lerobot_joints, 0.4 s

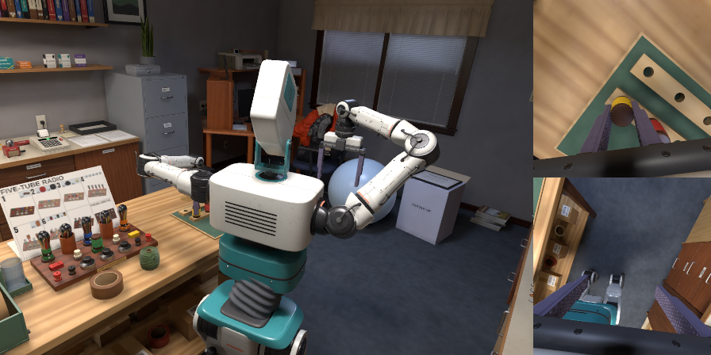R joints 148 36 -108 103 -42 98 -117, 340 -150 406, 0 0 -100, 0 -100 0, 128. L joints 89 81 -102 86 -89 77 -53, 409 539 59, 0 0 -100, 85 53 0, 36. Torso joints 385. Base. Camera -876 -411 884, 85 38 -37, 43 -90 5
{"right_j1.pos": 147.7, "right_j2.pos": 35.9, "right_j3.pos": -108.1, "right_j4.pos": 103.3, "right_j5.pos": -42.0, "right_j6.pos": 98.0, "right_j7.pos": -116.8, "right_grip.pos": 100, "left_j1.pos": 89.1, "left_j2.pos": 81.4, "left_j3.pos": -102.0, "left_j4.pos": 86.4, "left_j5.pos": -89.3, "left_j6.pos": 77.1, "left_j7.pos": -52.9, "left_grip.pos": 28, "t1.pos": 385.3, "forward.pos": 0.0, "left.pos": 0.0, "turn_left.pos": 0.0}

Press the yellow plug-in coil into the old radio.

{"right_j1.pos": 147.7, "right_j2.pos": 36.0, "right_j3.pos": -108.1, "right_j4.pos": 103.3, "right_j5.pos": -42.0, "right_j6.pos": 98.0, "right_j7.pos": -116.8, "right_grip.pos": 100, "left_j1.pos": 90.9, "left_j2.pos": 82.1, "left_j3.pos": -99.9, "left_j4.pos": 87.3, "left_j5.pos": -89.5, "left_j6.pos": 81.1, "left_j7.pos": -52.7, "left_grip.pos": 20, "t1.pos": 385.5, "forward.pos": 0.0, "left.pos": 0.0, "turn_left.pos": 0.0}
